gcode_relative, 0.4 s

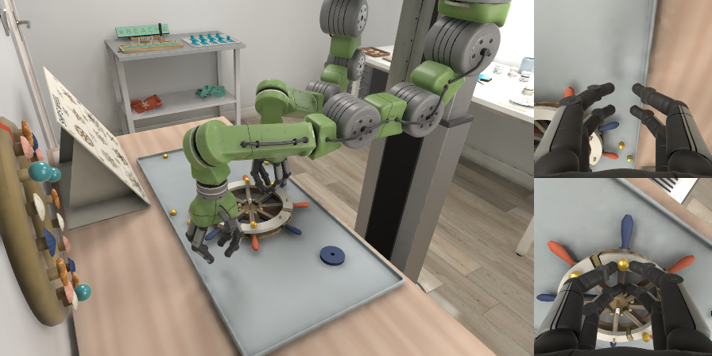R 427 -23 52, 0 0 -100, -50 87 0, 14, tips 18 -14 147, 18 16 147, -18 9 147, -18 -5 147. L 663 153 63, 0 0 -100, 100 -1 0, 24, tips 19 20 146, 18 -20 147, -18 -19 147, -18 19 146. Base. Camera 881 723 630, -43 -72 -54, -87 50 3

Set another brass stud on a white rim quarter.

T1 G91 G1 X0.1 Y-1.2 Z12.6 A0.0 B0.1 C-0.2 S26.0
T1 M100 (thumb) 0.0 -6.5 0.1
T1 M100 (index) 0.0 6.9 0.2
T1 M100 (middle) 0.0 9.5 0.2
T1 M100 (ring) 0.0 -11.5 0.2
T2 G91 G1 X0.1 Y-30.8 Z-6.2 A0.0 B0.0 C0.0 S23.9
